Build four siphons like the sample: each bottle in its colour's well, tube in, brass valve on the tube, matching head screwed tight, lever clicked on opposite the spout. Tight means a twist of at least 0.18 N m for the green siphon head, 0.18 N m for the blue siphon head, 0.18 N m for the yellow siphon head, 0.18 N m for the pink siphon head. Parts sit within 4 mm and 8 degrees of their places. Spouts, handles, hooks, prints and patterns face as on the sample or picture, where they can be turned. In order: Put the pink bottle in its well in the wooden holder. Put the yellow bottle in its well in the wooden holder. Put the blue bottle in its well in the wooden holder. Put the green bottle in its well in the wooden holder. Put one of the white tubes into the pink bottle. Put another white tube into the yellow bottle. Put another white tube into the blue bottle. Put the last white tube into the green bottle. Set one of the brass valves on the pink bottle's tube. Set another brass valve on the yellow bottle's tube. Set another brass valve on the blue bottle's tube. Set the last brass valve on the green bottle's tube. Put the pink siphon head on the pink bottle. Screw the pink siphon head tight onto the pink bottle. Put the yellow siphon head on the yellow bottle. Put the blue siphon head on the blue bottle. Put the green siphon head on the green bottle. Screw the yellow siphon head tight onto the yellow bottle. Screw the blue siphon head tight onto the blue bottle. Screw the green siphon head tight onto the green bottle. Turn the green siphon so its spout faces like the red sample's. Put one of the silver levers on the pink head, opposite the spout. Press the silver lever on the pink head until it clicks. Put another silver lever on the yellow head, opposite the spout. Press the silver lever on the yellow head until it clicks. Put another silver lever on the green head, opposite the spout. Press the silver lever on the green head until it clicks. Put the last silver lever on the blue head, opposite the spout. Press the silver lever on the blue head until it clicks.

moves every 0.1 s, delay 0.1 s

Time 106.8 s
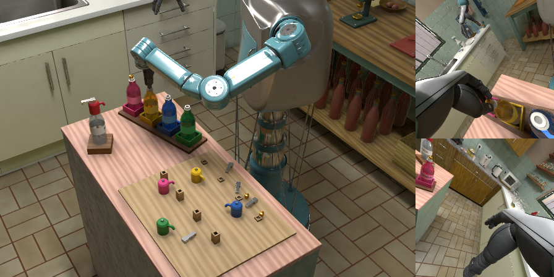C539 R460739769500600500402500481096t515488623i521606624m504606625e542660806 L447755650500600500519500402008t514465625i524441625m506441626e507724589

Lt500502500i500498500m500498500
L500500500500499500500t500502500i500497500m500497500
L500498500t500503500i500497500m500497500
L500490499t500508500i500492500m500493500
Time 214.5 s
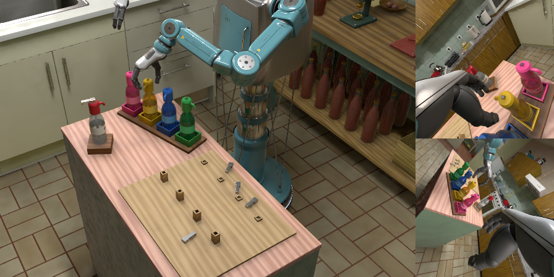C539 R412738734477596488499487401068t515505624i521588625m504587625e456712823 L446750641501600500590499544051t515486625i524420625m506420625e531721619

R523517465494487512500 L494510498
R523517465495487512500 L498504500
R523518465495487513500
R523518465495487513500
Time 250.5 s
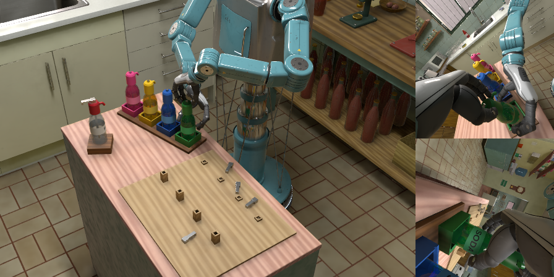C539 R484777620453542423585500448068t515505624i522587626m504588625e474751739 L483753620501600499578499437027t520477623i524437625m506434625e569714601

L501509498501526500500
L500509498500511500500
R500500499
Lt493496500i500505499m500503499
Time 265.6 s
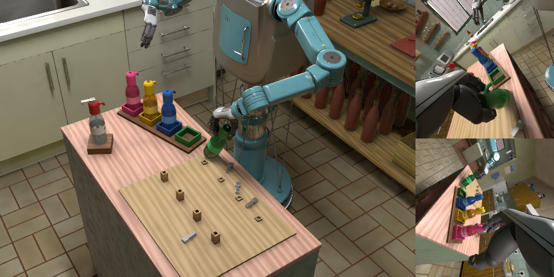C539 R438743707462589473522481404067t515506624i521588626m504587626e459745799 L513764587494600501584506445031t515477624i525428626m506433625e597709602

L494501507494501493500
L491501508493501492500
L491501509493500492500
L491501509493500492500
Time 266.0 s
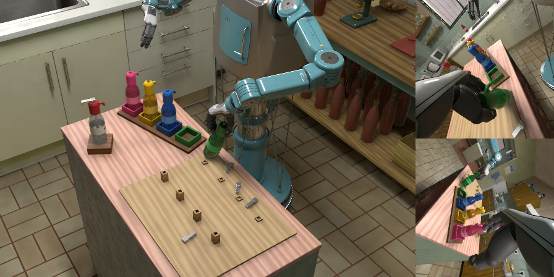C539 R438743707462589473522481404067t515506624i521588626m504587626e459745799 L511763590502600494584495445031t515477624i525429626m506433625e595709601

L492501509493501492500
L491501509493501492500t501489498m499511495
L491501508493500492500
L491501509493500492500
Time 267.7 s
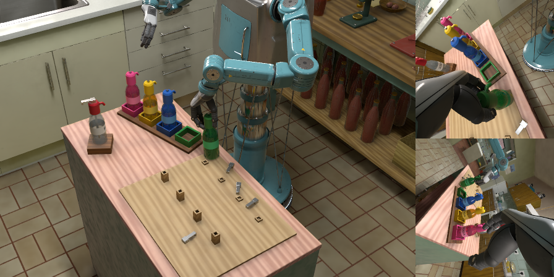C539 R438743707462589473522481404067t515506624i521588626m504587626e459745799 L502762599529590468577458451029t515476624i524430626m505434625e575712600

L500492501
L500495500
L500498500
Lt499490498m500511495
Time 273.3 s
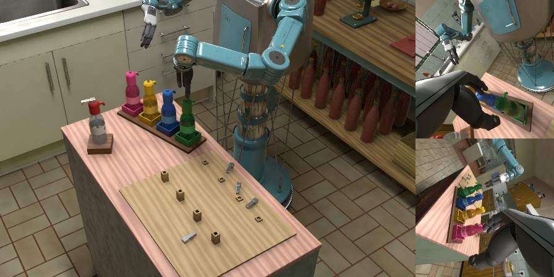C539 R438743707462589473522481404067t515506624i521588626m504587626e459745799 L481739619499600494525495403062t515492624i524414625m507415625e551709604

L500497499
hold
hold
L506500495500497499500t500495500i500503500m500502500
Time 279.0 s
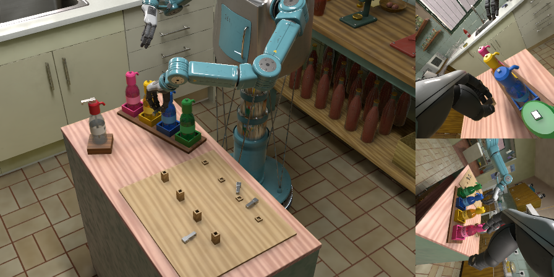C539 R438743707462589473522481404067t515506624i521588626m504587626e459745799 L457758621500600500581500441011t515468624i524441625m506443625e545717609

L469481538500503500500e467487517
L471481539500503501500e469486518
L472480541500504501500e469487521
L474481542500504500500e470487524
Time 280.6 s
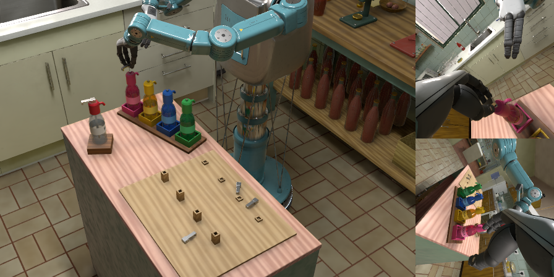C539 R438743707462589473522481404067t515506624i521588626m504587626e459745799 L428743666500600500572500431011t515468624i524441625m506443625e513706635

L497515499500499500500
L499511500
L500506501
hold
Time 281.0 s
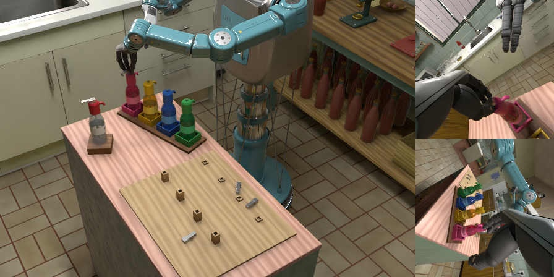C539 R438743707462589473522481404067t515506624i521588626m504587626e459745799 L427749665500600500573500432011t515468624i524441625m506443625e512708636

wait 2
L500500500500501500500t500496499i499502499m500502499
Lt501500500i500500501m500501500
Lt500501500i500499500m500499500
L500500500500499500500t500502500i500498500m500498500
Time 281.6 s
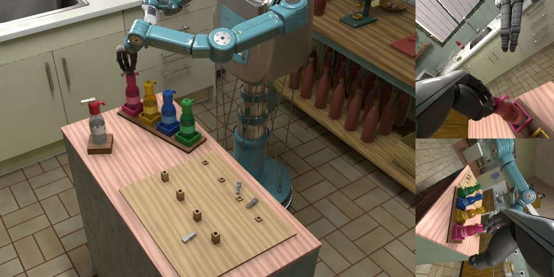C539 R438743707462589473522481404067t515506624i521588626m504587626e459745799 L427749665500600500572500431012t515469624i524441626m506443625e512709636

Lt500502500i500498500m500497500
L500499500t500503500i500497500m500497500
L500491500t500508500i500491500m500489500
L500484500500497500500t500513500i500486500m500484500
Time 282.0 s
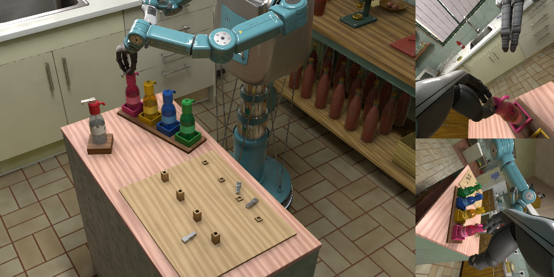C539 R438743707462589473522481404067t515506624i521588626m504587626e459745799 L427749665500600500573500432017t515471624i524438626m506440626e512709636

L500488500500484500500t500516500i500483500m500481500e506493488
L500496499500471500500t500514500i500485500m500485500
L501500500500464500500t500508500
L500499500501462500500
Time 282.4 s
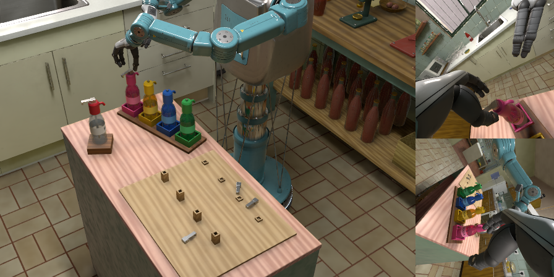C539 R438743707462589473522481404067t515506624i521588626m504587626e459745799 L427745665500600500586500450052t515487624i524420626m506420626e515706632

L499499501501462500500
L500500501500462500500
L500500501500462500500
L499500499500464500500e489493515
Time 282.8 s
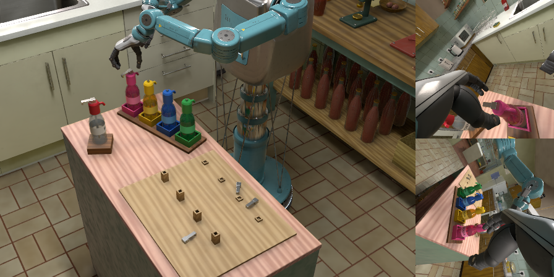C539 R438743707462589473522481404067t515506624i521588626m504587626e459745799 L427745665500600500600500503060t515491624i524416626m506416626e515705631

L493499495500473500500
L488498491500482500500
L486499490500486500500
L487501490500488500500e492492515
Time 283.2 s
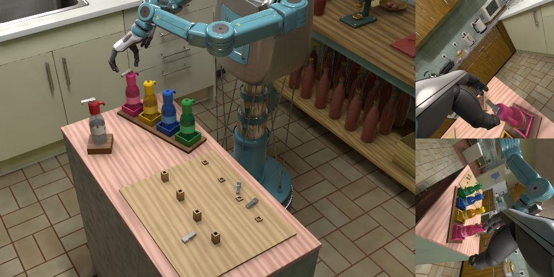C539 R438743707462589473522481404067t515506624i521588626m504587626e459745799 L424744663500600500590500543060t515491624i524416626m506416626e511702638

L490506492500490500500e493492513
L493510494500492501500e494497510
L496513497
L499514499500499500500
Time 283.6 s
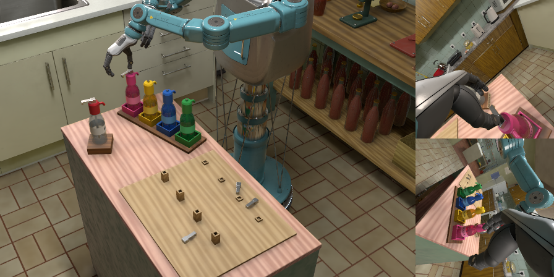C539 R438743707462589473522481404067t515506624i521588626m504587626e459745799 L420746660500600500583500556060t515491624i524416626m506416626e508700644

L500518500
L500522500
L500522500t501497501
hold
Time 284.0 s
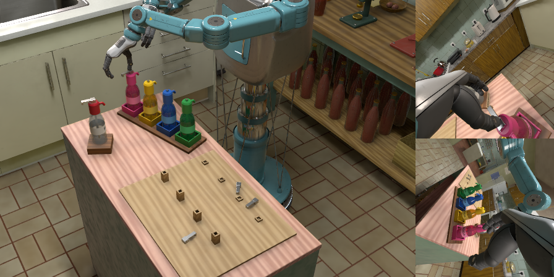C539 R439743707462588473522481404067t515506624i521588626m504587626e459745799 L419747660500600502582499557062t514493624i524416626m506416626e507701645

L501521499t501496501
hold
L501519499
L500508499t502496502
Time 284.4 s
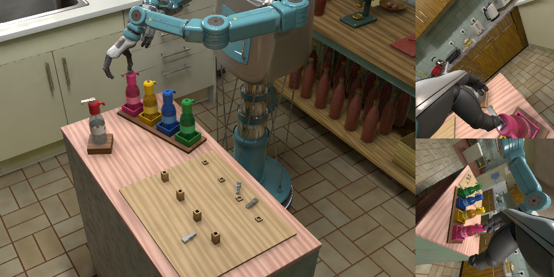C539 R439743707462588473522481404067t515506624i521588626m504587626e459745799 L419748660502600503582497557061t514492624i524416626m506416626e507701645

L500495498
L501487495t501497501
L505483489497502503500i500502500m500503500
L513491476499504502500t499495499i500507500m500509500
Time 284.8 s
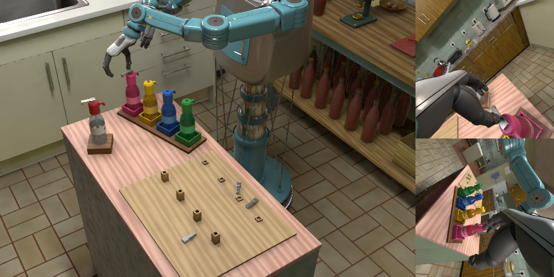C539 R438743707462589473522481404067t515506624i521588626m504587626e459745799 L420744659501600501582499557057t516488625i524416626m506416626e507700644

L519502463500506501500t499492499i500511500m500512500
L522510456500507500500t499491499i500512499m500512499e528505458
L525513455500508500500t500491500i500506500m500506500
L527513456500508500500t500497500i500505500m500503500
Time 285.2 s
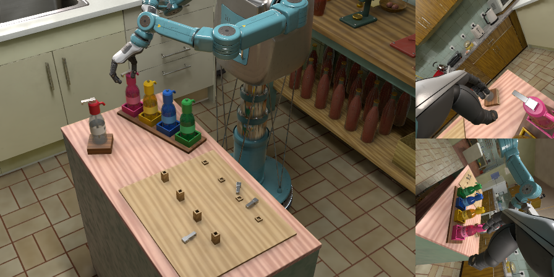C539 R438743707462589473522481404067t515506624i521588626m504587626e459745799 L428745643500600500587500549036t515480624i524428625m506429625e516701629

L528514456500507500500t500497500
L529514456500507499500t500498499m500503499
L530514458500507499500t500498500m500501500e538504473
L532514459500507500500
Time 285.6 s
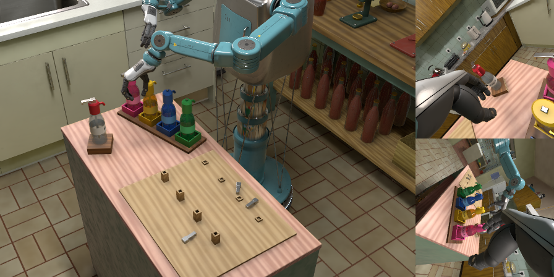C539 R438743707462589473522480404067t515506624i521588626m504587626e459745799 L440751624500600500592500539029t515476624i524431626m506432625e531705614

L533515460500507500500
L534515461500507500500m500499500
L535514462500507500500
L536514463501507500500
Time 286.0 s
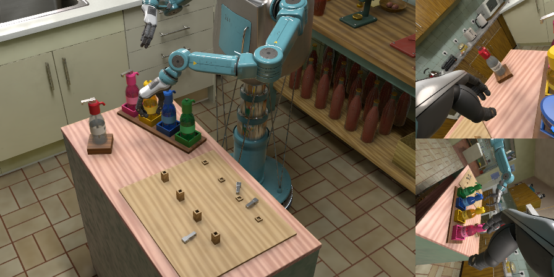C539 R438743707462589473522480404067t515506624i521588626m504587626e459745799 L453757609500600500595501531029t515475625i524431626m506432625e548707605

L537514464501507499500
L539515465500508499500e537500493
L540515466500508500500e534498494
L541514468500507500500
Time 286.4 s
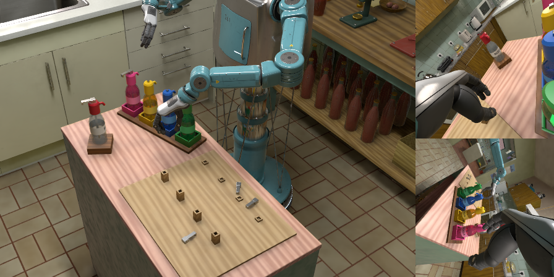C539 R438743707462589473522480404067t515506624i521588626m504587626e459745799 L471763591500600500598500518029t515475625i524431626m506431625e564708600

L541515469500507500500
L542514470500507500500
L543515472500507500500
L544514473500508500500
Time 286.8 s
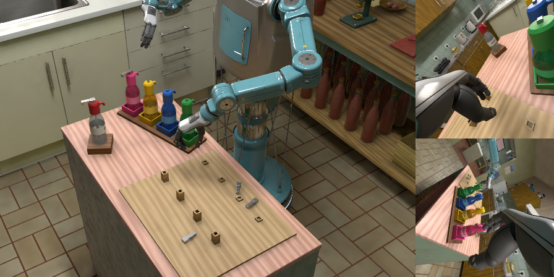C539 R438743707462589473522481404067t515506624i521588626m504587626e459745799 L489770578499600501600501508029t515475625i524431626m506431625e579709599

L546514474500508499500
L546514475499508499500
L546515477499507500500
L546516478500507500500
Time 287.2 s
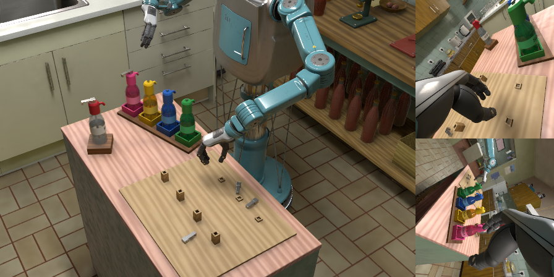C539 R438743707462589473522481404067t515506624i521588626m504587626e459745799 L508776567500600500600500497029t515475625i524431626m506431625e589710600

L544518480500507499500
L533520486500506499500
L521520492500505500500
L510513496
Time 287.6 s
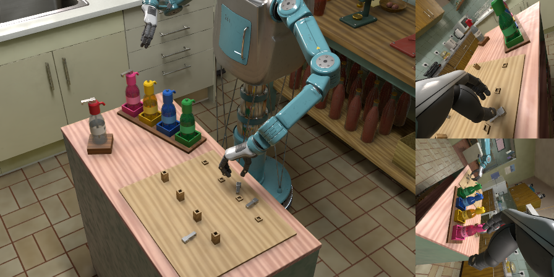C539 R438743707462589473522481404067t515506624i521588626m504587626e459745799 L524782560500600500599500489029t515475625i524431626m506431625e594712602

L503505499
hold
hold
L500508500
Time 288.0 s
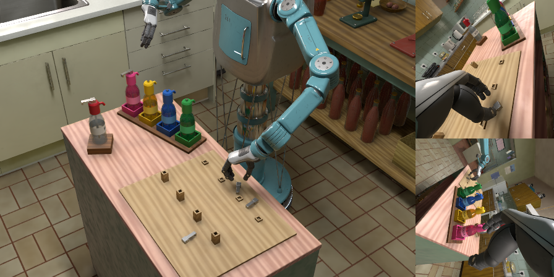C539 R438743707462589473522481404067t515506624i521588626m504587626e459745799 L526786559500600500599500486029t515475625i524431626m506431625e593713602

L500516500499501499500
L500520501e492506500
L500518500500500500500t500497500i500504500m500503500
L500511499t500494500i500506500m500505500
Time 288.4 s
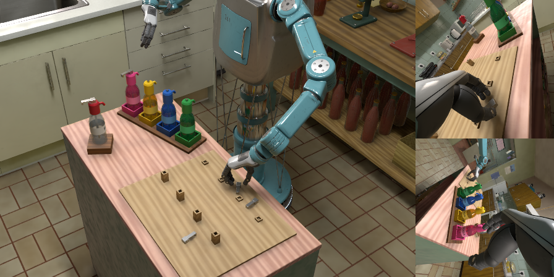C539 R438743707462589473522481404067t515506624i521588626m504587626e459745799 L526792559501600500599499486029t515475625i524432626m506431625e591715602

L500506501i500506500m500505500
L500501500t500495500i500506500m500505500
Lt500495500i500506500m500505500
Lt500495500i500506500m500505500
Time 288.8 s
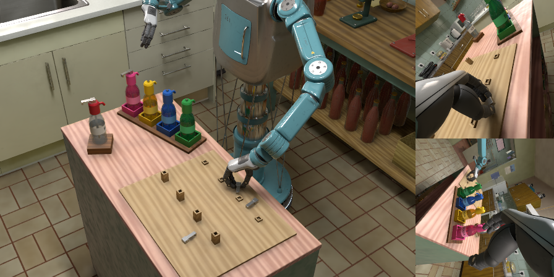C539 R438743707462589473522481404067t515506624i521588626m504587626e459745799 L526794559500600500599500486016t515469625i524439626m506437625e590717602

Lt500499500i500502500m500505500
Lt500500499i499501499m500505500
Lt500495499i499504499m500501500
Lt501490497i499506498m500501498
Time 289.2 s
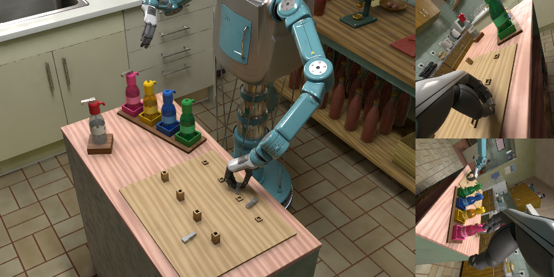C539 R438743707462589473522481404067t515506624i521588626m504587626e459745799 L526794559500600500599500486013t515469625i524441626m507442626e590717602

L500499500t501490498i499505499m500500499
L499491501m500502499
L495482502500501500500t501492498
L482477507500504500500i499506498
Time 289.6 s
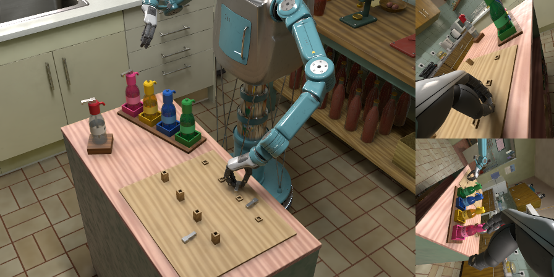C539 R438743707462589473522481404067t515506624i521588626m504587626e459745799 L526792559500600500599500486011t515467625i524441626m507440626e591716602

L469476514500506500500
L459476519500506500500m499503498
L455478523500507500500
L454479526500507500500t502492498
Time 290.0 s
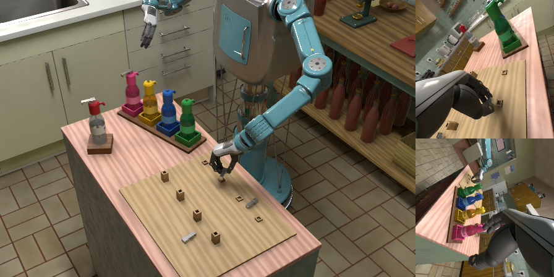C539 R438743707462589473522481404067t515506624i521588626m504587626e459745799 L514783564500600500598500479011t514467625i524442626m507441625e588713601

L455480528500507500500t502491498m500503499e476495497
L457480529500507501500e476494497
L458479530500507501500
L460479533501508500500
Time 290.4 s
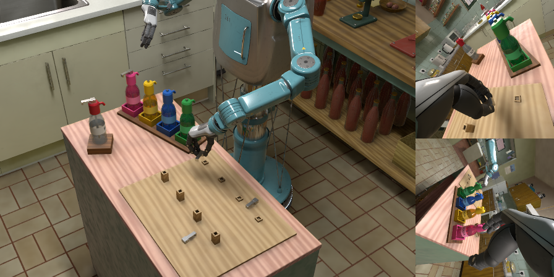C539 R438743707462589473522481404067t515506624i521588626m504587626e459745799 L493773578500600499595500467011t514467625i524442626m506441625e578711600

L461478534500508500500
L462479536500507500500
L464479537500507500500t502490497
L466479539500507500500i499506498e473491504
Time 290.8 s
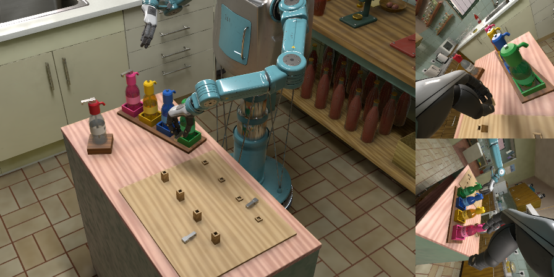C539 R438743707462589473522481404067t515506624i521588626m504587626e459745799 L476764593500600500590500457011t514467625i524442626m506441625e566710600

L468479540500507501500e473489504
L470479542500507501500
L472479544501507500500
L473479545501507500500
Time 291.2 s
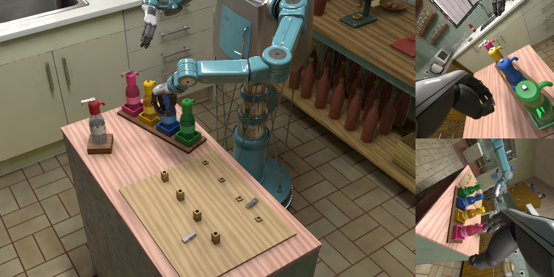C539 R438743707462589473522481404067t515506624i521588626m504587626e459745799 L463755611500600499585500448011t515467625i525442626m506441625e554706602

L475479546500507500500
L477479546500507500500
L479480547500507500500e473488513
L481482548500507500500
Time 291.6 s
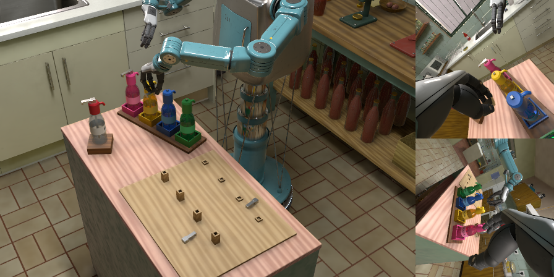C539 R438743707462589473522481404067t515506624i521588626m504587626e459745799 L453746631500600500579500439011t515467625i525442626m506441625e542703607

L484486547500507500500
L488496537501506501500
L493505524501504501500
L497506511500502500500
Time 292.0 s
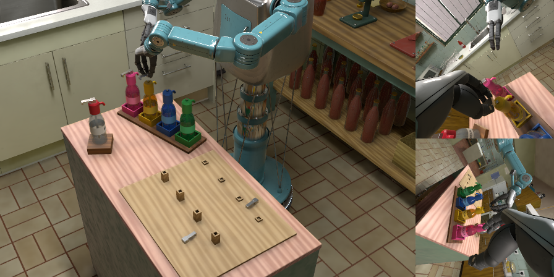C539 R438743707462589473522481404067t515506624i521588626m504587626e459745799 L447742648500600500573500432011t515467625i525442626m506441625e532700613

L499503503
hold
hold
L499508498500497500500
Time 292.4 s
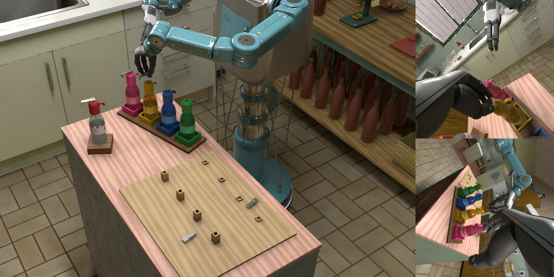C539 R438743707462589473522481404067t515506624i521588626m504587626e459745799 L446743650500600500572500431011t515467625i525442626m506441625e530701614

L498515498500495500500
L499515498500496500500
L500510499
L500506500
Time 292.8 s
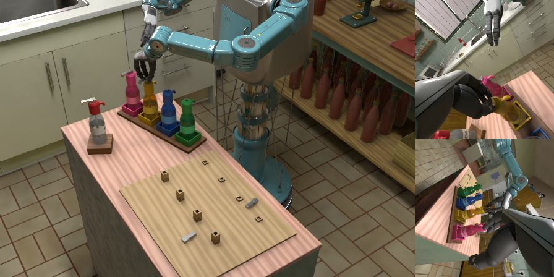C539 R438743707462589473522481404067t515506624i521588626m504587626e459745799 L446748649500600499576500435011t515467625i525442626m506441625e531703614

hold
hold
hold
L501496499
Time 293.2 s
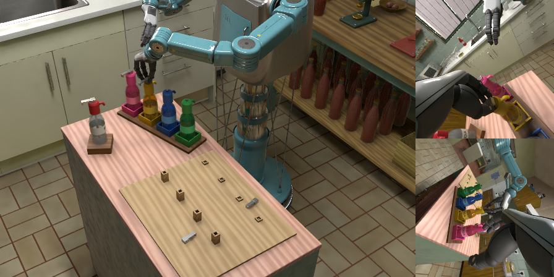C539 R438743707462589473522481404067t515506624i521588626m504587626e459745799 L445749649500600500576500435011t515467625i525442626m506441625e531704614

L501490500
L500486500e500490499
L500486500e500489499
L500491500
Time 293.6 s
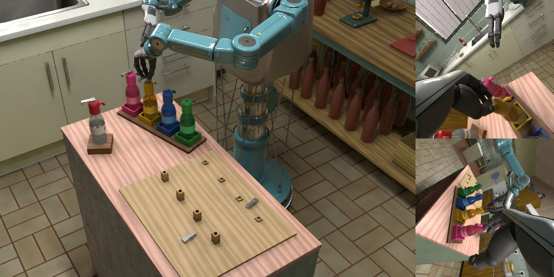C539 R438743707462589473522481404067t515506624i521588626m504587626e459745799 L446744649500600499576500435011t515467625i525442626m506441625e531702614

hold
hold
L499507501
L500514501
